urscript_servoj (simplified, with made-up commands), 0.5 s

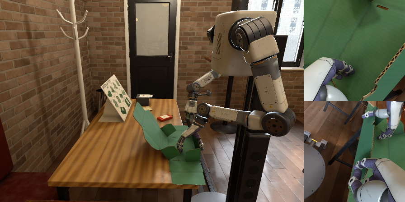R joints -36 43 -20 121 46 -49 -55, 178 -199 860, -2 -10 -99, 22 97 -11, 0, tips 32 78 94, 29 110 121, 5 40 64, -10 38 59, -22 37 54. L joints -23 13 -44 110 -32 -72 33, 231 83 830, -18 29 -94, -96 18 23, 96, tips 15 9 123, 21 -101 125, 4 -106 125, -13 -107 122, -28 -104 102. Torso joints 905. Base. Camera 417 995 1413, 2 -94 -33, -100 -2 0
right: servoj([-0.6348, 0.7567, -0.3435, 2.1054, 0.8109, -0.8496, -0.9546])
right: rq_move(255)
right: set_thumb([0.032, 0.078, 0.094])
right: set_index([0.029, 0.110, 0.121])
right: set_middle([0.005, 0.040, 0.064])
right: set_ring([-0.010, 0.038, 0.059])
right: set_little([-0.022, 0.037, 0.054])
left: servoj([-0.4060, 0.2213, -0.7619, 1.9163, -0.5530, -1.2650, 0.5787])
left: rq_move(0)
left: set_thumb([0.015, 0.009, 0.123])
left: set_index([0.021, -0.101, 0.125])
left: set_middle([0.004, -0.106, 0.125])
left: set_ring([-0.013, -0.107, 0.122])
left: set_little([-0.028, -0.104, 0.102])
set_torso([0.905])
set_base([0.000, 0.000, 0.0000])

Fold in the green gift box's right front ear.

right: servoj([-0.3923, 0.7105, -0.4186, 2.0232, 0.8641, -0.9821, -0.9596])
right: set_little([-0.022, 0.037, 0.055])
left: servoj([-0.3796, 0.2083, -0.7508, 1.8756, -0.4945, -1.2962, 0.5378])
left: rq_move(30)
left: set_thumb([0.015, 0.007, 0.124])
left: set_index([0.027, -0.091, 0.127])
set_torso([0.904])
